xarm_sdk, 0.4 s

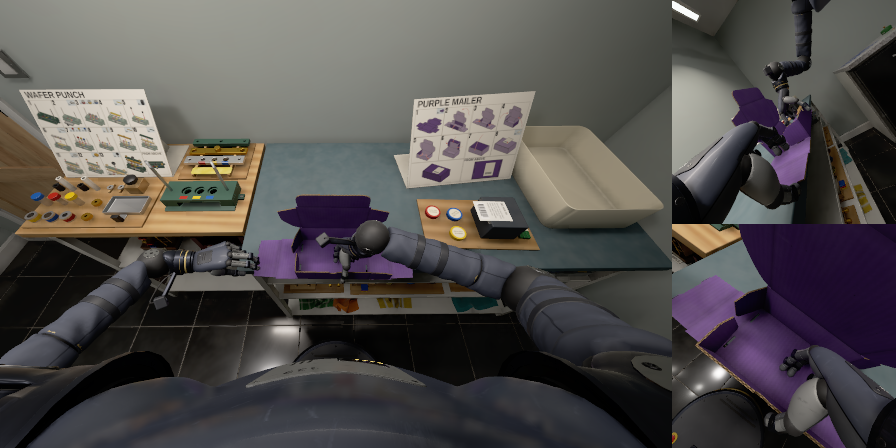R 375 -15 911, -40 16 -90, 91 16 -38, 63, tips 15 7 124, 24 86 125, 6 85 124, -9 40 66, -21 39 59. L 370 253 920, 11 -60 -79, -14 78 -61, 50, tips 15 -15 125, 23 -80 126, 6 -80 125, -10 -40 66, -21 -39 60. Base. Head 0 57. Camera 116 0 1548, 55 0 -84, 0 -100 0
right.set_servo_cartesian([375.2, -15.2, 911.5, -157.4, -12.1, 94.7])
right.set_gripper_position(559)
right.move_thumb(15.2, 7.4, 124.3)
right.move_index(24.0, 86.4, 125.4)
right.move_middle(6.2, 84.7, 124.2)
right.move_ring(-9.5, 40.4, 66.2)
right.move_little(-21.1, 39.1, 59.4)
left.set_servo_cartesian([369.9, 253.0, 920.3, -142.5, 0.0, -169.7])
left.set_gripper_position(444)
left.move_thumb(15.1, -14.5, 124.7)
left.move_index(23.4, -79.7, 125.6)
left.move_middle(6.3, -79.5, 125.1)
left.move_ring(-10.0, -40.3, 66.2)
left.move_little(-21.5, -39.1, 60.0)
base.move(0.0, 0.0, 0.0)
head.move(-0.1, 57.1)

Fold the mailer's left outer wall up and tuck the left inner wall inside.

right.set_servo_cartesian([376.5, -16.8, 901.7, -156.1, -12.0, 94.5])
right.set_gripper_position(655)
right.move_thumb(14.9, 9.9, 124.4)
right.move_index(24.0, 86.1, 125.4)
right.move_middle(6.1, 111.0, 125.1)
right.move_ring(-9.5, 40.4, 66.4)
right.move_little(-21.0, 39.3, 59.4)
left.set_servo_cartesian([371.7, 252.9, 916.2, -142.0, 0.2, -170.5])
left.move_thumb(15.2, -14.4, 124.7)
left.move_middle(6.1, -78.9, 125.1)
left.move_ring(-10.1, -39.6, 66.1)
left.move_little(-21.0, -39.9, 59.7)
